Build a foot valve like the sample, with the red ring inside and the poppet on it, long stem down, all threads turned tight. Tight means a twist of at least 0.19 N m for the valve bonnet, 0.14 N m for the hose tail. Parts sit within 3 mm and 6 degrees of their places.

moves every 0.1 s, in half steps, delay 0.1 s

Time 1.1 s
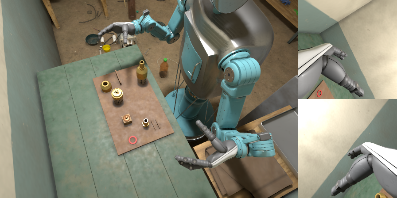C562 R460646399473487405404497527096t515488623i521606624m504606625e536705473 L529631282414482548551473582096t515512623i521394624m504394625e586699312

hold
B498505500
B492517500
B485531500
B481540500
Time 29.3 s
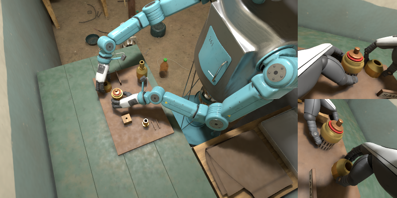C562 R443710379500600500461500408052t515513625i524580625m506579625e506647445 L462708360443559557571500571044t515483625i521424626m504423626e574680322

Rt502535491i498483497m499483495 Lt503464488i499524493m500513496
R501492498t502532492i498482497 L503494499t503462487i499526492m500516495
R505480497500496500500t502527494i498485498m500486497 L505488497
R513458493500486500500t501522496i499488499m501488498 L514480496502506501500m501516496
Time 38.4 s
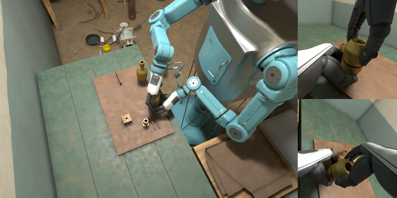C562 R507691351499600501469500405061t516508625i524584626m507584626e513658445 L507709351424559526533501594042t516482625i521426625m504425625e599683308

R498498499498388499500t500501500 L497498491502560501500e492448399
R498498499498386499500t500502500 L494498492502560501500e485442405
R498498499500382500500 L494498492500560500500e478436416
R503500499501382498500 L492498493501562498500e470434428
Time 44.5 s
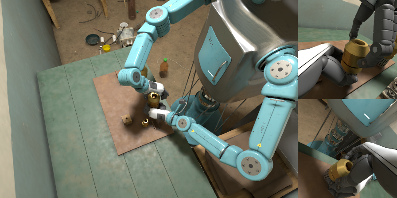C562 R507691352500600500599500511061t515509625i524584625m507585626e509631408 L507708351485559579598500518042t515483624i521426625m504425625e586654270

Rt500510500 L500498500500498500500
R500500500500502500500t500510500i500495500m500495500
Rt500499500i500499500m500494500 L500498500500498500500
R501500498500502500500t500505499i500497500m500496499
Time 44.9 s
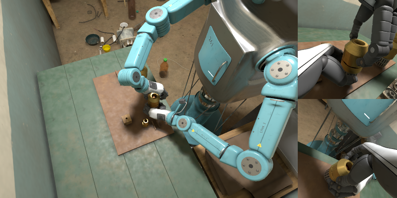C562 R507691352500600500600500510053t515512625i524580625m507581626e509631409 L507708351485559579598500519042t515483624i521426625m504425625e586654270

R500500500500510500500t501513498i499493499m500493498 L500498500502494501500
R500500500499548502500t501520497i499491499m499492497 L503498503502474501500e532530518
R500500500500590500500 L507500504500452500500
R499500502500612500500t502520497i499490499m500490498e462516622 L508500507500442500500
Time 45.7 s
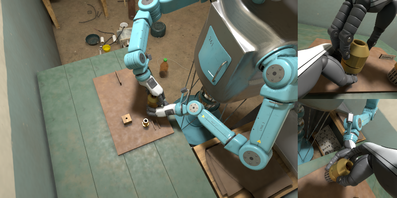C562 R507692351499600500566501425051t515513624i524579625m507579625e500634436 L507708351449559562578500563042t515483624i521426625m504425625e598670283

R500500500498588499500e498496546 L505498506500452500500e514544578
R499500502501586498500 L505498506500454500500
R499500502501586498500 L505498506499454502500
R498500499500590500500 L505498506499452502500
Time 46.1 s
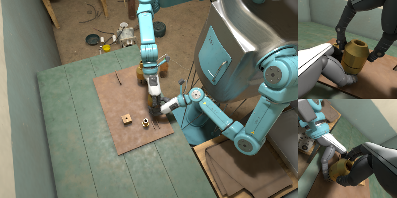C562 R507692351500600500508500400051t515513624i524579625m507579625e499633446 L507708351431559542552500586042t515483624i521426625m504425625e601680299

R498500499500598500500 L502498507499450502500e492526594
R498500499500608500500 L502498507500446500500
R498500499500614500500 L502498507500442500500
R497500501500618500500 L500498508500438500500e466504611
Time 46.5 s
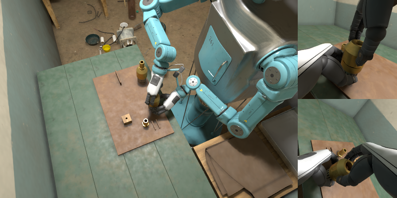C562 R507692351500600500442500418051t515513624i524579625m507579625e503642443 L507709351420559514518500598042t515483624i521426625m504425625e600685318

R497500501502604501500 L500498508500446500500e454496586
R499500502502562501500 L500498506500468500500e467496544
R500498500502522501500
hold
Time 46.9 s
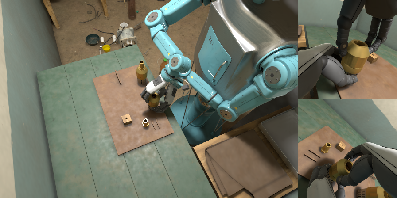C562 R506692351500600499404500473051t515513624i524579625m507579625e509650429 L507709351420559485482500598042t515483624i521426625m504425625e593685335

hold
Rt501513499i499494500m499494499
R500500500500492500500t500503500i500498500m500498500 L501498498499506502500
R500500500500456500500t500499500i500501500m500501500 L501498496499524502500
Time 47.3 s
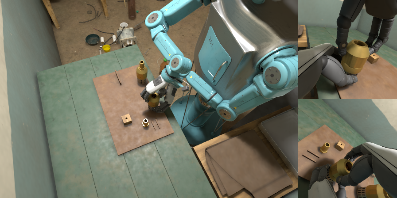C562 R506692351500600500404500474052t515512624i524579626m506579625e509650428 L507708351421559485482500598042t515483624i521426625m504425625e593685336

R502500501500414500500t500499500i500501500m501502500 L500498494500544500500
R502500501500394500500t499499500i500502500m500502500e467456580 L500498492500556500500
R502500501500390500500t499498500i500503500m500502500 L500498492500558500500
R502500501500392500500t500497500i500503500m500503500 L499498491500556500500e514480393
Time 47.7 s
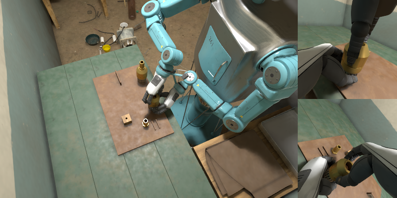C562 R507692351500600500435500424056t515510624i524581626m507581626e505645440 L507709351420559511513500599042t515483624i521426625m504425625e598686322

R502500501501394498500t500498500 L498498493500556500500e505472395
R500500500499402497500e477432507 L498498493500552500500
R498498499498412499500 L498498493500546500500
R498498499498418499500t500501500 L497498495499544502500
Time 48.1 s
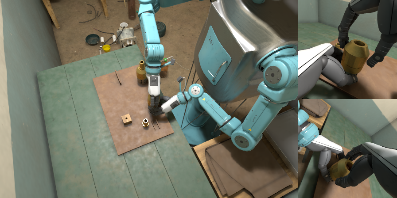C562 R507692352500600501503501400061t515508624i524584626m507584626e499633446 L507709351430559540550500587042t515483624i521426625m504425625e600681301

R499498497500418500500 L497498495499544502500
R501498498498416499500 L495498494500544500500e483456432
R503498499499436497500 L497498495500532500500
R503498499499468497500
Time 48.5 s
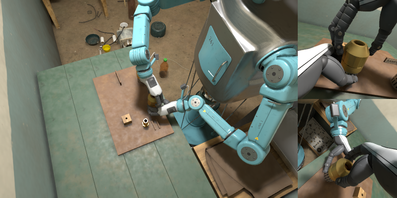C562 R507692351500600500557500418060t515509624i524584626m507584626e499631440 L507709351445559559574501567042t515483624i521426625m504425625e599673286

R502498501 L501498498500504500500
hold
hold
Rm500499500 L500498500
Rt500506500i500495500m500495500 L500498500500498500500
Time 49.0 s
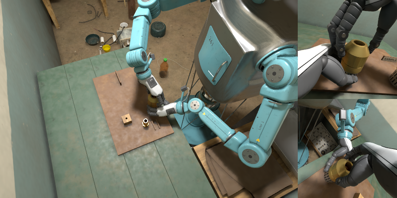C562 R507692351501600499563499423060t515509624i524584626m507584626e500632437 L507709351448559561576501565042t515483624i521426625m504425625e598670283

R499502502499502502500t500510500
Rt499500500i500495500m500495500
R500500500500502500500t500500499i500499500m500499500
Rt501507499i499496499m500496499 L500498500500498500500
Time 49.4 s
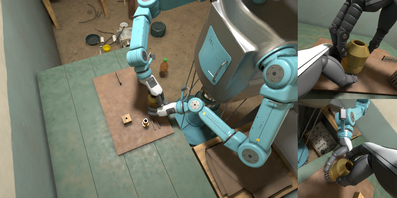C562 R507692351500600499563499422054t515511625i524580626m507580626e500632438 L507709351447559561576500565042t515483624i521426625m504425625e598671284

R500500500500508500500t501516498i499493499m499493498 L500498500500494500500
R500502500502536501500t502520498i499491499m499491498 L501498503500482500500
R498502499502566501500 L505498504500466500500e510534549
R499500502500578500500t502520497i499490499m500490498e494484540 L506498506502458501500
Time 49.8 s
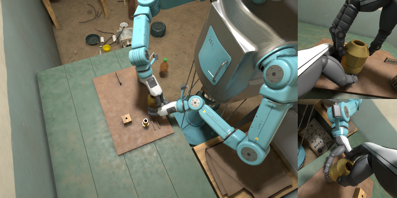C562 R507692351500600500548501412051t515513624i524579625m506579625e499631440 L507708351442559556570500572042t515482624i521426625m504425625e599672286

R501500503498580499500 L505498506501456503500
R500502500498578499500t501519497 L505498504499458502500
R500502500501584498500 L503498503500456500500
R498502499501592498500 L503498505500452500500e494528588
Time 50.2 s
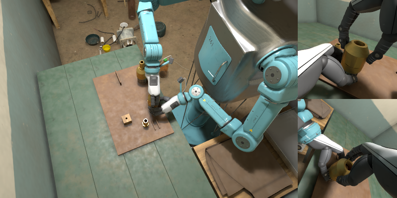C562 R507692351500600500494500400051t515514624i524579625m506579625e498630446 L507708351428559536545500589042t515483624i521426625m504425625e601680300

R498502499500602500500 L502498507500446500500
R498502499500608500500 L502498507499444502500
R498500499500610500500 L502498507500444500500
R497500501500610500500 L502498507498444499500e467502601
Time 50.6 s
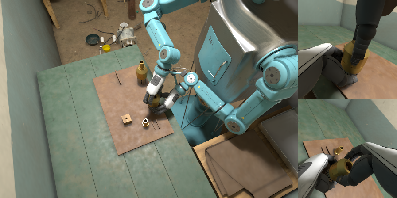C562 R507692351501600499428500430051t515514624i524579625m506579625e502640441 L507709351419558506508500600042t515483624i521426625m504425625e599686320

R499500502502590501500 L500498506498454499500
R499500502502550501500 L501498504500474500500
hold
R500500500
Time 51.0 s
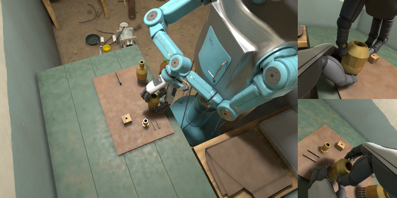C562 R506692351500600499403500474051t515513624i524579625m506579625e508647428 L507708351421559485481500598042t515483624i521426625m504425625e593685336

hold
Rt501511499i499495499m500495499
Rt500501500i500499500m500499500
R500500500500478500500t500499500i500501500m500501500
R500502500500434500500t500499500i500502500m500502500e475472555
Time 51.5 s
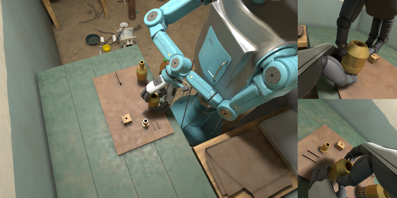C562 R507692351500600500404500473053t515512624i524580625m506579625e508648428 L507709351421559485481500598042t515483624i521426625m504425625e593685336

R500502500500398500500t499499500i500502500m500503500
R501500503500386500500t499498500i500503500m500503500
R502498501498388499500t499497500i500503500m500503500e473446565 Li498525493m502515495
R503498499498396499500t500498500
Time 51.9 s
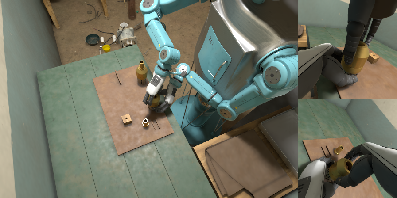C562 R507692352500600501444501417058t515510624i524582625m506583625e502641441 L507709351421559485481500598042t515483624i521426625m504425625e593685336

R500498500498404499500t500499500e479428514
R500498500499412497500t500501500
R498498499498420499500
R499498497500424500500
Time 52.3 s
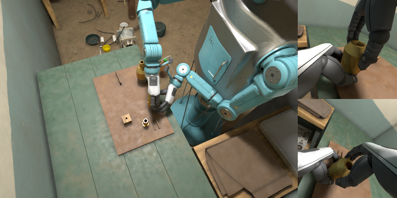C562 R507692352500600500508500400061t515509624i524584625m506584625e498627445 L507708351421559485481500598042t515483624i520426625m505425625e593685336

R499498497500422500500e507534471
R503498499498414499500e515554459
R504502501498408499500
R502500501500398500500
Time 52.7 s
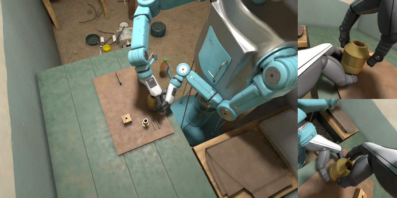C562 R507692351500600500562500422060t515509624i524584625m506584625e499632439 L507708351421559485481500598042t515483624i520426625m505425625e593686336

R502500501500388500500
R502498501499382502500
R502498501499396502500
R500498500501440503500
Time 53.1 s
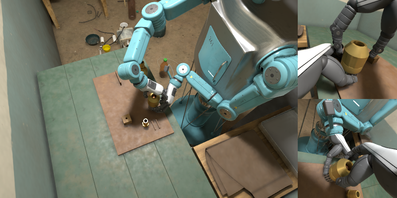C562 R507692351501600499599499490060t515509624i524584625m506584625e505633418 L507708351421559485481500598042t515483624i520426625m505425625e593685336

hold
R497502503501496503500
hold
hold
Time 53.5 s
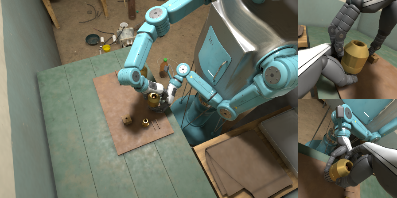C562 R507692352501600499600499507060t515509624i524584625m506584625e509631409 L507708351421559485481500598042t515482624i520426625m505425625e593685336

Rt500504500i499496500m500496500
R500498500500502500500t500510500i499495500m500495500
Rt500505500i500495500m500495500
R500500500500502500500t500499500i500495500m501500500
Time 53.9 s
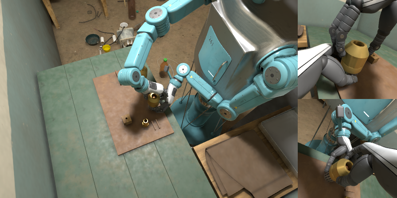C562 R507692352500600500600500506053t515513625i524580625m506581625e509631409 L507708351421559485481500598042t515483624i520426625m505425625e593685336

Rt501507499i500496500m500496499
R500500500500508500500t501518498i499493499m500492498
R500500500500540500500t502526496i499490499m499488498e478502545
R500500500500576500500t502524496i499489499
R500500500500594500500t502525495i499488498m500487497
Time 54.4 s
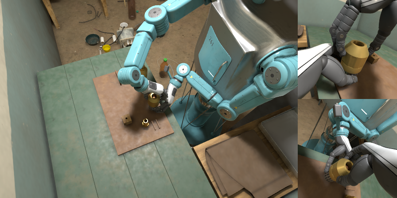C562 R507692351500600500600500494051t515514624i524579625m506580625e507632413 L507708351421559485481500598042t515483624i519426625m505425625e593685336

R500500500500598500500m500487497
R500500500500598500500i498487498e481500595
R500500500500596500500
R498500499498592499500
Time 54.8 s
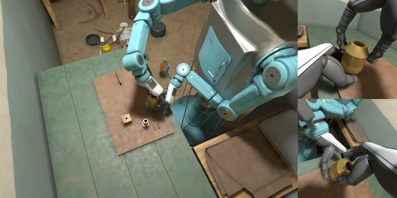C562 R507692351499600500573501432050t515514624i524579625m507580625e501634434 L507708351421559485481500598042t515482624i519426625m505425625e593685336

R498500499498588499500
R500500500501584498500e498494535
R500500500501580498500
R500500500501582498500
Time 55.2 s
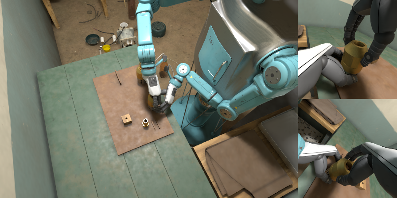C562 R507692352500600500518500402050t515514624i524579625m506580625e499631445 L507708351421559485481500598042t515483624i519426625m505425625e593685336

R498500499500586500500
R498500499500590500500
R498500499500590500500
R498500499500590500500
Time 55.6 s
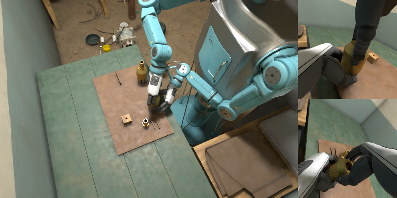C562 R507692352500600500459500409050t515514624i524579625m506580625e501638445 L507708351421559485481500598042t515483624i519426625m505425625e593685336

R498500499500588500500
R498500499500588500500e525532432
R497500501502590501500
R500500500500496500500t508525495i498489498 L502498501500500500500
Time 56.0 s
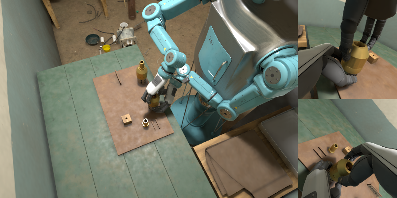C562 R507692351501600499413500451050t510514624i525578625m507580625e506647434 L507708351420559485482500598042t514482624i520426625m506424625e593685336

Rt511525496 L502498501t508462487i500525493m499515496
hold
hold
hold
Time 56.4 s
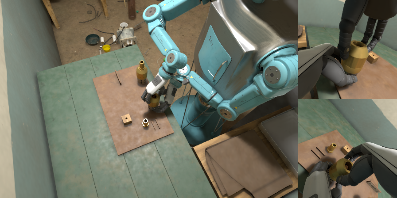C562 R507692352501600499414500449050t515514624i525578625m506579625e506647435 L507708351421559485482500598042t514482624i520425626m505424625e594685336

R500500500500520500500
R500500500500534500500
R501500498500528500500
hold
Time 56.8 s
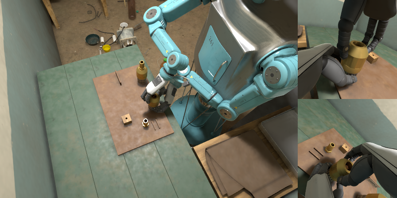C562 R507692351501600499409500460050t512514624i525578625m506579625e508649432 L507708351420559486482500598042t514482624i520425626m504424626e594685336

hold
Rt508519497i498491499m500491498
Rt503507500i499497500m500497500
Rt500499500i500501500m500501500
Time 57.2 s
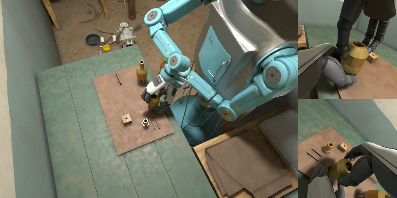C562 R507692351501600499407500464050t511514624i525578625m506579625e508649431 L507708351420559486483500599042t513482624i520425626m505424626e594685335

Rt500499500i500501500m500501500
Rt501499500i500502500m500502500
Rt501499500i500502500m500502500
Rt501495500i500506500m500505500
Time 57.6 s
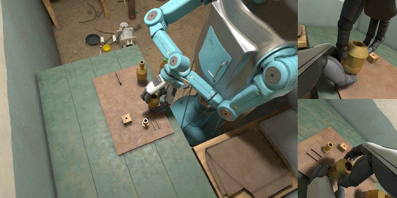C562 R507692351501600499407500464054t510511624i525580625m507581625e508649431 L507708351420559485482500598042t515482624i520425626m504424626e594685336

Rt503494500i499506500m500505500
Rt503497500
Rt503500500
Ri499500500
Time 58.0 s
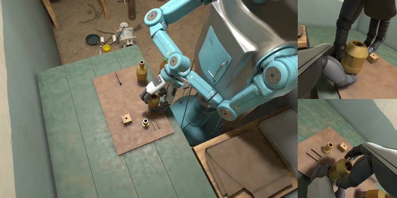C562 R507692351501600499406500465065t513506624i525586625m507586625e508649431 L507708351421559485482500598042t515482624i520425626m504424626e593685336

hold
R500496500
R500482500
R500468500500498500500e489480496
R498452493500488500500
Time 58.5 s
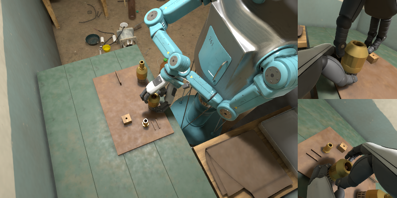C562 R507691351501600499406500465064t514507624i524586625m507586625e508649431 L507708351421559485482500598042t515482624i520425626m504424626e593685336

R493446483500474500500
R486456464500450500500
R481474448500430500500
R475492438500416500500
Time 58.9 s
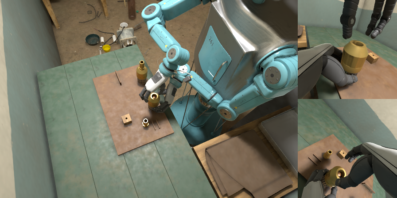C562 R505681347501600500415500447064t514507624i524586625m507586625e504642431 L507708351421559485482500598042t515482624i520425626m504424626e593685336

R474508435500410500500e489470496
R475524438500410500500e495476482
R477536440497416501500e504488466
R480548450496432501500
